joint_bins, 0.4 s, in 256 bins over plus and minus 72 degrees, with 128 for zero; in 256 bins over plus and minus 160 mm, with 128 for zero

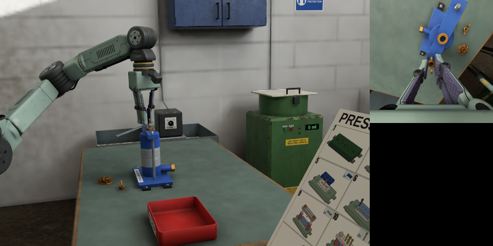R joints -58 121 71 89 58 106 24, 692 42 178, 0 0 -100, -90 -43 0, 15. Torso joints 550. Base. Camera 582 -1113 370, 19 96 -18, 98 -20 -3

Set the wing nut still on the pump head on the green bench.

128 129 128 127 128 128 124 0 128 128 128 128
